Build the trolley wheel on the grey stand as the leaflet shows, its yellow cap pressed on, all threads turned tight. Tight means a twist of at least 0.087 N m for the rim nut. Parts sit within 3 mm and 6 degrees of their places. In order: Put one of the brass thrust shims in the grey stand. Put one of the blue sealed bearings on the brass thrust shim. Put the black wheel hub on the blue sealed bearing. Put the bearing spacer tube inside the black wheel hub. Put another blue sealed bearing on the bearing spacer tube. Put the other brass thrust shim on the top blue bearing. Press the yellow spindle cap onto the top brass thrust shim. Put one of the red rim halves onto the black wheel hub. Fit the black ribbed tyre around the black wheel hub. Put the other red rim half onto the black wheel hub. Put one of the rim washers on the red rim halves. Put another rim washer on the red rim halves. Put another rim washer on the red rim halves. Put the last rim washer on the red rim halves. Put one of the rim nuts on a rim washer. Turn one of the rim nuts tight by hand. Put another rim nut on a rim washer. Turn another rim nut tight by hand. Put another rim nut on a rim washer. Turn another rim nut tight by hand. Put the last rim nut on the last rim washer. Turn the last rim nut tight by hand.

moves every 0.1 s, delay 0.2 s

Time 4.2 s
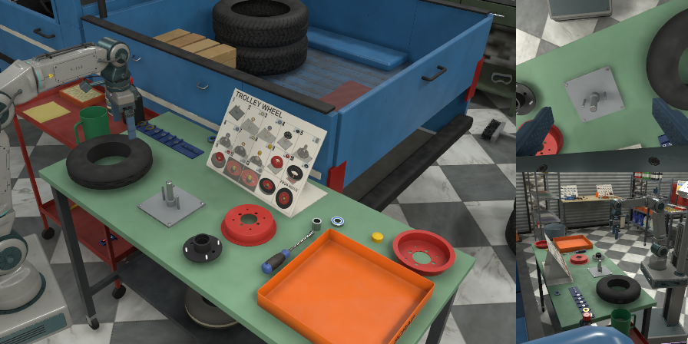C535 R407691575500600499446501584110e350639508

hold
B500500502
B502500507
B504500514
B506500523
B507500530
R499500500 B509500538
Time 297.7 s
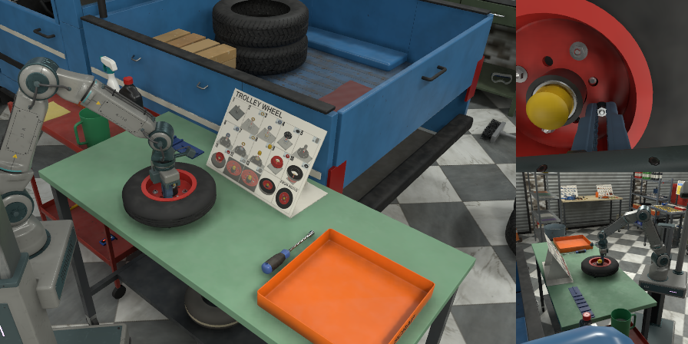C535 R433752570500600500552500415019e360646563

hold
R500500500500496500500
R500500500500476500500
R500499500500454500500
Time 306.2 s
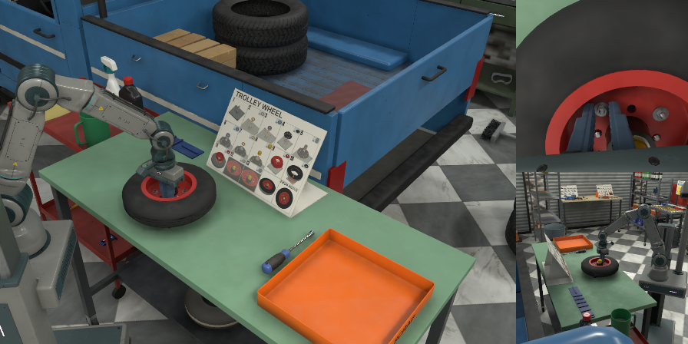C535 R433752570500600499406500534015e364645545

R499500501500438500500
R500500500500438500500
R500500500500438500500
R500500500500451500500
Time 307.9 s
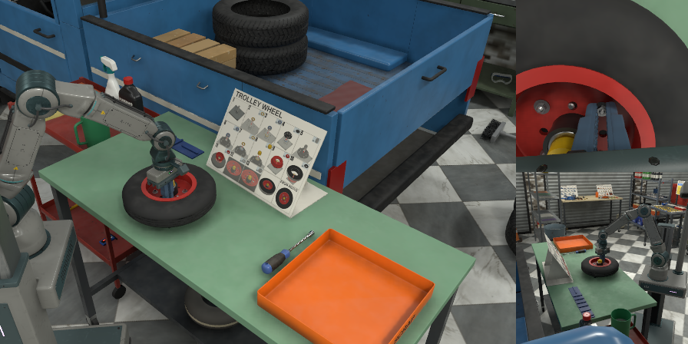C535 R433752570500600500420500440009e366645541

R500500500500562500500
R500500500500562500500
R500500500500562500500e498500507
R500500500500562500500
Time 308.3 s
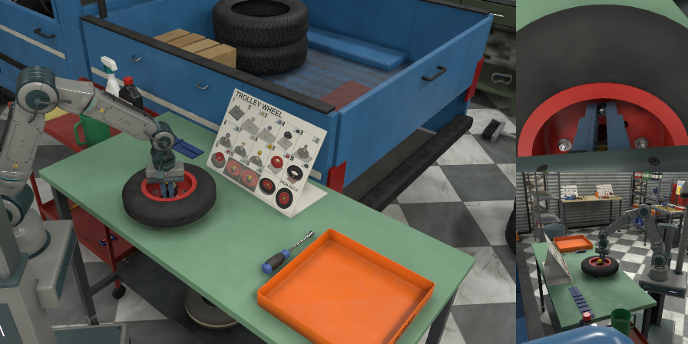C535 R434752570500600500402500522009e364645546

R500500499500562500500
R500500499500562500500
R500500499500562500500
R500500499500562500500
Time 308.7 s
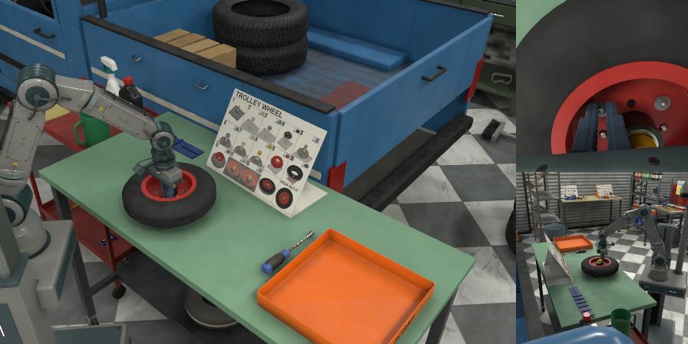C535 R434752570500600499445500583009e363645549

R499500500500562500500
R499500500500562500500
R499500500500562500500e499500507
R499500499500562500500
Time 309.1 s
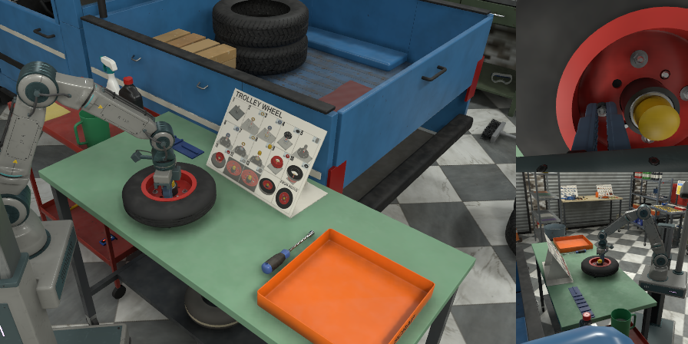C535 R434752570500600499528501596009e362645553

R500500499500562500500
R499500499500562501500
R499500500500562500500
R499500500500562500500
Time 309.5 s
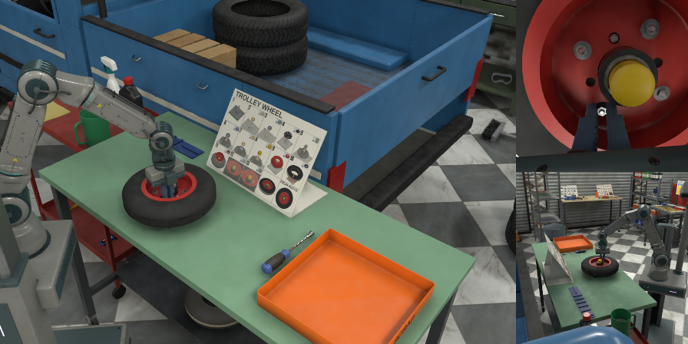C535 R433752570499600500595501530009e362645557

R499500500500562500500e498501508
R499500500500562501500
R500500500500562500500
R500500500500550500500
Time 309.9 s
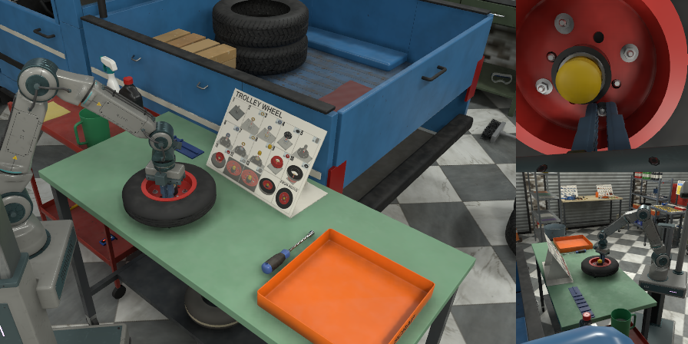C535 R433752570499600500590500456009e360645560

R500500500500527500500
hold
hold
R500500500500501500510
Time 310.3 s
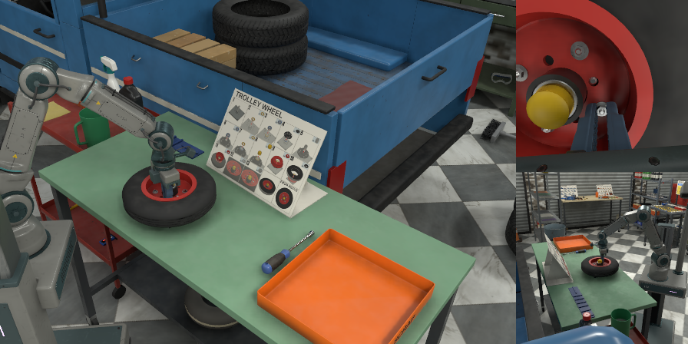C535 R433752570499600500553500415010e360646563

R500500500500501500505
hold
hold
hold
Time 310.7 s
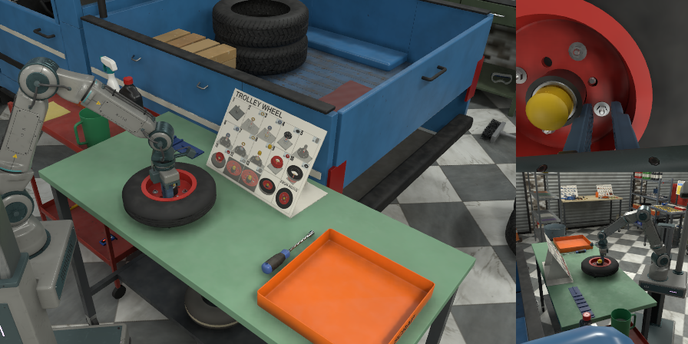C535 R433752570499600500553500415015e360646563

hold
R500499500500483500500
R500498500500466500500
R500497500500457500500
R500498500500457500500
